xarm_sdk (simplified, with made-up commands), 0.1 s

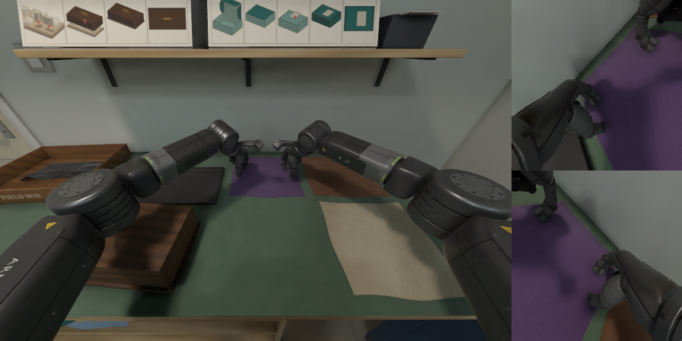R 726 -131 15, 1 0 -100, 98 20 1, 45, tips 15 17 124, 24 77 125, 6 77 125, -10 40 66, -21 39 59. L 727 57 15, 1 0 -100, -98 21 -1, 45, tips 14 -18 125, 24 -77 126, 6 -77 125, -10 -40 66, -21 -39 60. Base. Head 0 26. Camera 174 0 413, 81 0 -58, 0 -100 0
right.set_servo_cartesian([726.4, -131.4, 14.5, 179.5, 0.0, 101.3])
right.set_gripper_position(396)
right.move_thumb(14.8, 17.2, 123.8)
right.move_index(23.6, 76.8, 125.0)
right.move_middle(6.2, 77.1, 124.9)
right.move_ring(-9.6, 39.9, 65.9)
right.move_little(-21.2, 39.1, 59.5)
left.set_servo_cartesian([727.4, 57.2, 15.1, -179.4, 0.2, -102.2])
left.set_gripper_position(394)
left.move_thumb(14.1, -17.7, 124.6)
left.move_index(23.9, -77.2, 125.7)
left.move_middle(6.1, -77.3, 125.4)
left.move_ring(-9.6, -40.5, 65.8)
left.move_little(-21.1, -38.9, 59.6)
base.move(0.0, 0.0, 0.0)
head.move(0.0, 25.7)

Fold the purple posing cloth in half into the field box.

right.set_servo_cartesian([726.1, -131.6, 8.4, 180.0, -0.1, 101.3])
right.set_gripper_position(399)
right.move_thumb(15.0, 16.7, 124.8)
right.move_index(23.6, 76.8, 126.0)
right.move_middle(6.3, 76.7, 125.1)
right.move_ring(-9.6, 39.8, 65.8)
right.move_little(-20.7, 39.1, 59.0)
left.set_servo_cartesian([727.9, 56.9, 9.3, -179.4, 0.2, -102.2])
left.set_gripper_position(401)
left.move_thumb(14.6, -16.9, 124.9)
left.move_index(23.8, -77.1, 125.9)
left.move_ring(-9.6, -40.5, 65.9)
left.move_little(-20.6, -39.1, 59.1)
